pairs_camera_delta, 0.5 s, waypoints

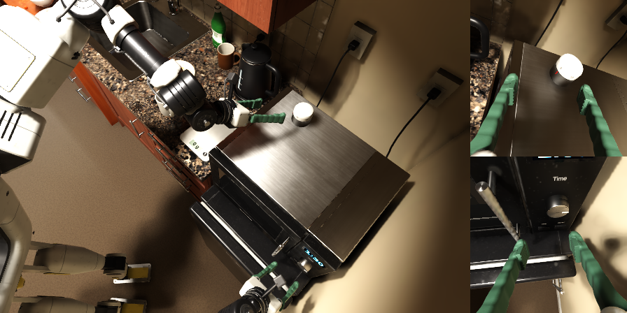R 140 358 827, 55 -3 84, 71 55 -45, 64. L 104 -142 865, 79 -12 60, 57 52 -64, 94. Camera 1912, 1 -46 -89

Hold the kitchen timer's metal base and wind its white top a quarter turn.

R: position x=+0 y=+0 z=-1 | L: position x=+31 y=+12 z=+1 rotation rx=+18.8 ry=+7.2 rz=+7.7
